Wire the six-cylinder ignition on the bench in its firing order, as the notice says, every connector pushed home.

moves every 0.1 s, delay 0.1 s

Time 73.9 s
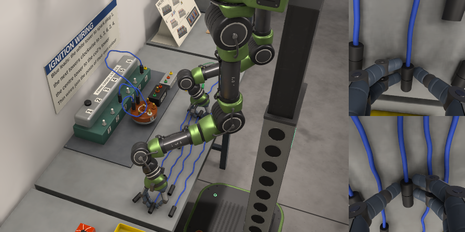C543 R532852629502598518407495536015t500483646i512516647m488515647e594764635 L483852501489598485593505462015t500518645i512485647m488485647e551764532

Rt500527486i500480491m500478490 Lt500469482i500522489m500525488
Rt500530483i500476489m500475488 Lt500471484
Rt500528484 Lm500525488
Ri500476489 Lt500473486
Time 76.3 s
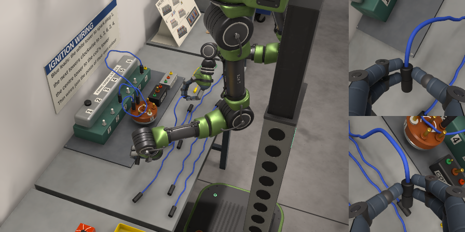C543 R516822629437578496447461575010t500487644i512515646m488514647e624755624 L468824539456574551588546509011t500514644i512486646m488487646e558763536

R487494502489511518500 L501496527525494499500
R488495502489511518500 L502494528525495499500
R488495502489511519500 L503493528525496499500
R489495502489511519500 L503493528524496499500
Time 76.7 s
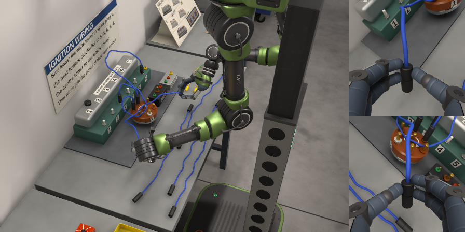C543 R512820629422563495464463586010t500487644i512515646m488514647e626754618 L468822549454559566588540527011t500514644i512486646m488487646e558764536

R488495503489511518500 L504493528524496499500
R488494503489511518500 L504493527524496499500
R487494503489511518500 L504493527525496499500
R487493504489511518500t500518491i500482492 L503494525524496499500
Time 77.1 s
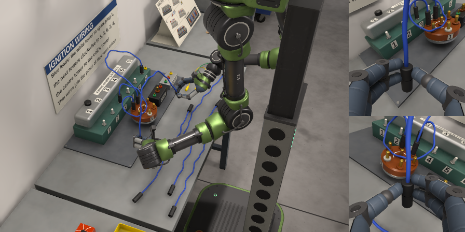C543 R507818630411546499483468593010t500487644i512515646m488514647e626753615 L469819558451540577587529540011t500514644i512486646m488487646e558764536

R487493505489511518500 L503495523522496499500
R487492506489511517500 L503497518518496498500
R489493507490510516500 L503498513514496498500
R491494507491508513500
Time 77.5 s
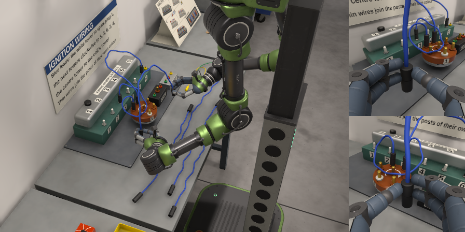C543 R503815631404528506499479598010t500487644i512514646m488514647e625753615 L470817565448522582585517549011t500514644i512486646m488487646e557764536

R494496506493507510500
R496497504 L501499501502500500500
hold
L500500500
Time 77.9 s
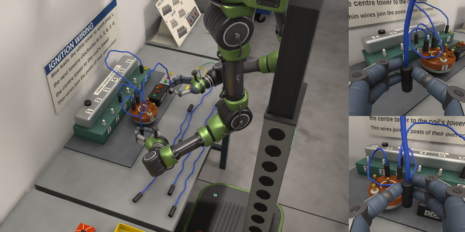C543 R500814633402518511508486599010t500487644i512514646m488514647e624754617 L470817567447518583584514552011t500514644i512486646m488487646e557764536

hold
hold
hold
hold
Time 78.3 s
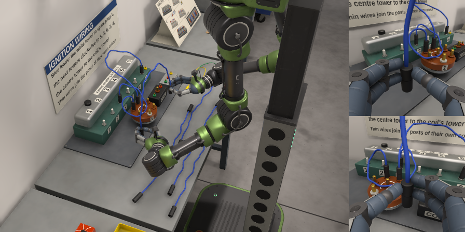C543 R500814633402518511509486599010t500487644i512514646m488514647e624754617 L470817567447517583585514552011t500514644i512486646m488487646e557764535

Lt500482492i500516493m500520491
hold
L498499503
L494498510499499501500
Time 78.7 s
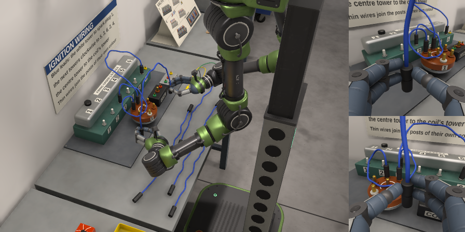C543 R500814633402518511509486599010t500487644i512514646m488514647e624754617 L470817567447518583585514552010t500514644i512486646m488487646e556764535

L486497521499497501500
L477495535499495501500
Rt500518492m500481491 L469494546500492500500
L463493554501490499500t500479490i500518492m500522489
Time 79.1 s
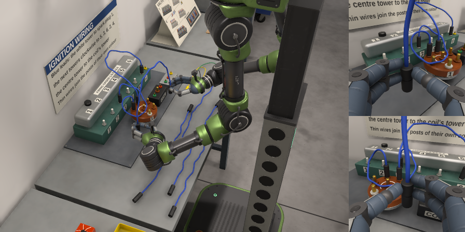C543 R500814633402518511509486599010t500487644i512514646m488514647e624754617 L465816574444518581583515554010t500514644i512486646m488487646e557764534

L462493556502490498500t500476488i500520490m500524488
L462495554503491497500t500474486i500522489m500526486
L464498549502493497500
L467501543
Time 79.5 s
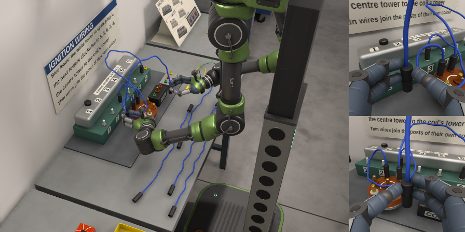C543 R500814633402518511509486599010t500486644i512514646m488513646e624754617 L452815591436518575577512563010t500514644i512487646m488487646e552764530

L469504538
L470505536
L470505535
L471505534
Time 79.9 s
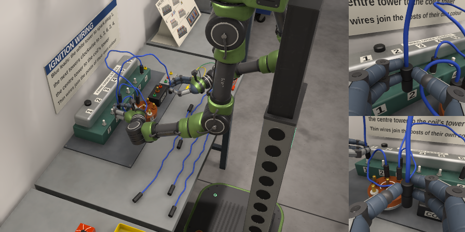C543 R500814633402518511509486599010t500486644i512514646m488513646e624754617 L442816604434518573575511565010t500514644i512487646m488487646e541765531

L474505530
L482507522t500472484i500521490m500524488
R501500500 L489506513t500474486i500520491m500523490
Lt500479490i500516493m500518492
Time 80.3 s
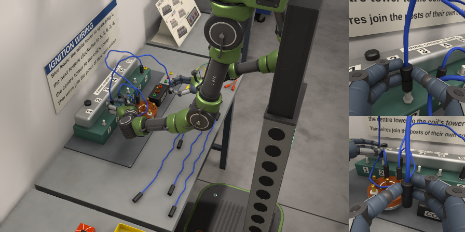C543 R500814634402518511509486599010t500486644i512514646m488513646e624754617 L434818613434518573575511565010t500514644i512487646m488487646e529764536

L499502502t500481491i500515494m500518493
hold
hold
hold
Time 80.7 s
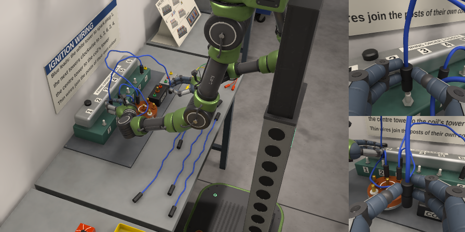C543 R500814634402518511509486599010t500486644i512514646m488513646e623754617 L433819614434518573575511565010t500514644i512486646m488487647e526763537

hold
hold
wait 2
L502503500
L502507500499500500500
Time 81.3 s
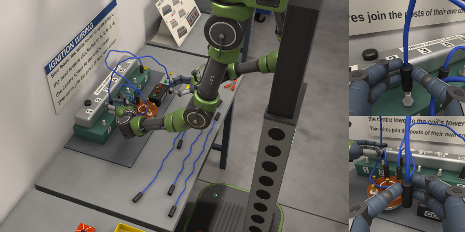C543 R500814634402518511509486599010t500486644i512514646m488513646e623754617 L433819614434518573575511565010t500514644i512486646m488487647e526763537

L502509500
L502509500
L502508499499500500500
L501507499
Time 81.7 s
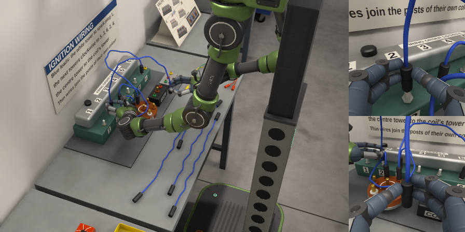C543 R500814634402518511509486599010t500486644i512514646m488513646e623754617 L433822614434519573575511565010t500514644i512486646m488487647e525763537

L501507499
L501509500t500478489i500518492m500521491
L501509500t500481491i500515493m500518492
L501511500t500479490i500517493m500519491
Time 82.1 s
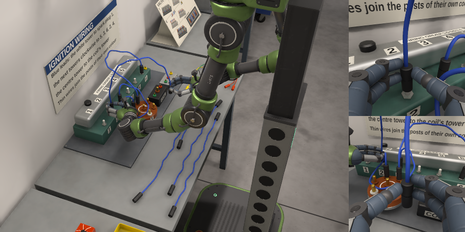C543 R500814634402518511509486599010t500486644i512514646m488513646e623754617 L434824614434519573575512565010t500514644i512486646m488487647e524762538

L501512500t500476488i500519492m500522490
L501513499t500474485i500521490m500524488
L501514499t500473484i500522489
L501512500m500525488
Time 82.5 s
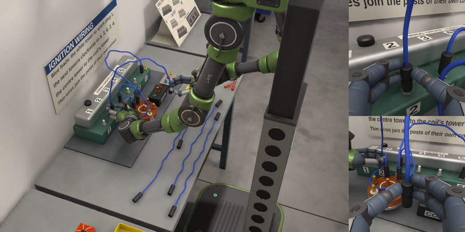C543 R500814633402518511509486599010t500486644i512514646m488513646e623754617 L434827614434519573575512565010t500513644i512486646m488487647e521762539

L501512499t500473485
hold
L500508499
L500505500
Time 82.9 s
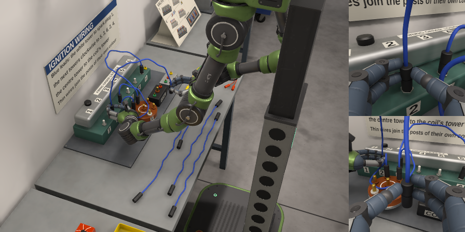C543 R501813633402517511509486599010t500486644i512514646m488513646e623754617 L434828614434517573575512565010t500513643i512486646m488487647e519761539

L500501500
L500498500
hold
hold
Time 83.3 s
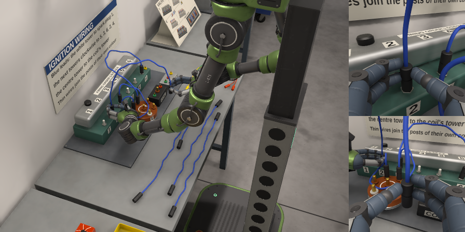C543 R501814634402518511509486599010t500486644i512514646m488513646e623755617 L434827614434519573575512565010t500513643i512486646m488487647e521762539

hold
Rt500518493i500482491m500481491
hold
L500499500
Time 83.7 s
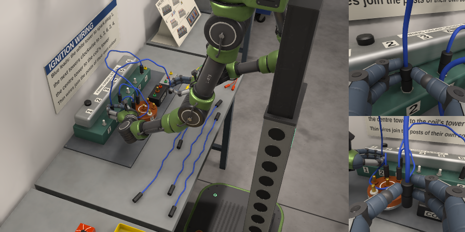C543 R500814634402518511509486599011t500486645i512514646m488513646e623754617 L434827614434519573575512565009t500513643i512486646m488487647e522762539

Lt500476487i500520491m500523489
Rt500520491i500484493m500483492 Lt500481492i500515494m500518492
hold
Lt500480490i500517493m500519491
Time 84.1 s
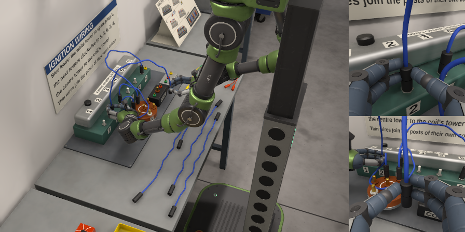C543 R500814634402518511509486599011t500485645i512513645m488512646e623754617 L434827614434519573575512565010t500513644i512486646m488487647e522762539

Lm500520491
Lt500482491i500515494m500517492
Lt500490495i500508496m500510495
Lt500502500i500498500m500498499
Lt500509502i500492501m500492500
Lt500510502i500492501m500491500
Lt500509501i500493500
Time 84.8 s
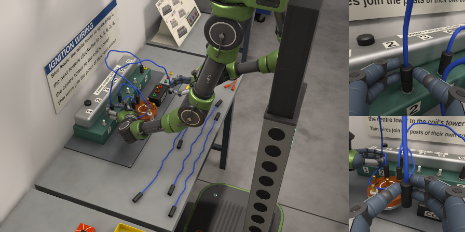C543 R500814634402518511509486599011t500485645i512513645m488512646e623754617 L434827614434519573575512565019t500518645i512482646m488482646e521762539

Lt500506501i500497500m500497500
Lt500504501
L502500500i500501500
hold
Lt500500499
hold
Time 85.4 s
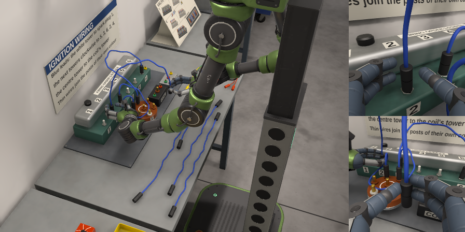C543 R500814634402518511509486599011t500485645i512513645m488512646e623754617 L434827614434519573575512565031t500526646i512478646m488478646e521762539

Lt500499499
Lt500499500
L502498499
L503493498t500499500
L505487496
Rt500521490i500485494m500483493 L506482494
L509480491t500499501
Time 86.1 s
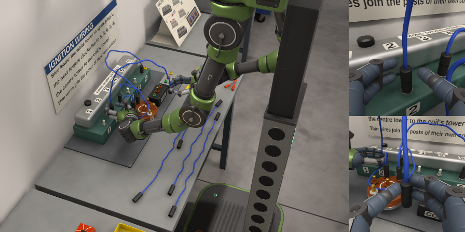C543 R500814634402518511509486599011t500485645i512513645m488512646e623754617 L434826614434520573575512565029t500524645i512478646m488478646e523762538

L513479486
L519480479
L526484472
L531487466
